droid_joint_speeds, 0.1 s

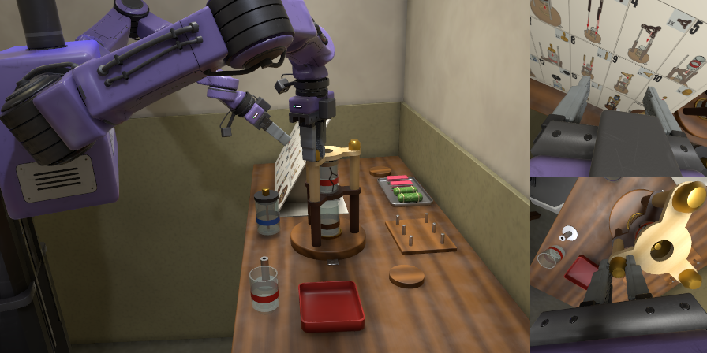R joints 115 22 65 90 86 91 -91, 518 -63 239, 0 0 -100, 83 55 0, 23. L joints 137 54 22 124 28 43 -99, 556 270 187, 71 -4 -71, -5 -100 0, 80. Torso joints 756. Camera 173 -906 541, 25 90 -36, 95 -29 -7

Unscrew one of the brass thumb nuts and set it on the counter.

[0.02, 0.00, -0.02, 0.00, 0.03, -0.02, -2.16, 0.87, 0.00, 0.00, 0.00, 0.00, 0.00, 0.00, 0.00, 0.15, 0.000]
